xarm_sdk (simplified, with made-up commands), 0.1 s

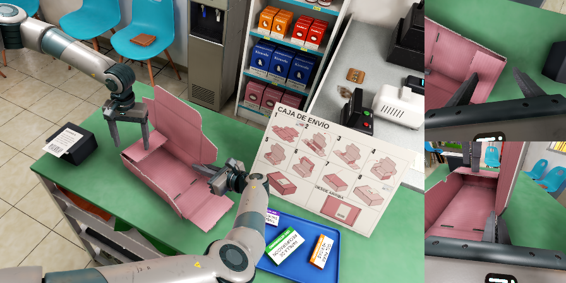R 701 -93 39, -2 91 -42, 100 2 -1, 3. L 584 104 93, -6 -7 -100, -59 81 -2, 90. Base. Camera 236 -523 888, 52 41 -75, 67 -74 6
right.set_servo_cartesian([700.7, -92.6, 39.4, -179.1, -65.0, 90.6])
right.set_gripper_position(17)
left.set_servo_cartesian([583.6, 103.7, 93.2, -178.7, -5.0, -144.2])
left.set_gripper_position(599)
base.move(0.0, 0.0, 0.0)

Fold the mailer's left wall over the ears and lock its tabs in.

right.set_servo_cartesian([700.5, -91.8, 39.3, -179.7, -65.1, 91.2])
right.set_gripper_position(0)
left.set_servo_cartesian([597.4, 111.6, 90.7, -178.2, -1.1, -160.4])
left.set_gripper_position(600)
base.move(0.1, 0.0, 0.0)
